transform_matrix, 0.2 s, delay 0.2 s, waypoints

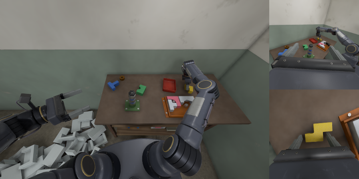R 552 -597 38, -15 -30 -94, -88 48 -1, 85. L 317 174 348, 45 -88 -13, -88 -46 10, 110. Camera 48 -14 700, 62 -10 -77, -17 -99 0
right matrix: -0.450 -0.880 -0.153 0.552 -0.826 0.475 -0.303 -0.597 0.339 -0.010 -0.941 0.038; gripper: 0.085
left matrix: 0.148 -0.881 0.449 0.317 -0.066 -0.461 -0.885 0.174 0.987 0.101 -0.127 0.348; gripper: 0.110

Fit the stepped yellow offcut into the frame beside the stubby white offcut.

right matrix: -0.450 -0.879 -0.157 0.552 -0.822 0.476 -0.311 -0.597 0.349 -0.011 -0.937 0.038; gripper: 0.056
left matrix: 0.147 -0.882 0.449 0.317 -0.066 -0.461 -0.885 0.175 0.987 0.100 -0.125 0.348
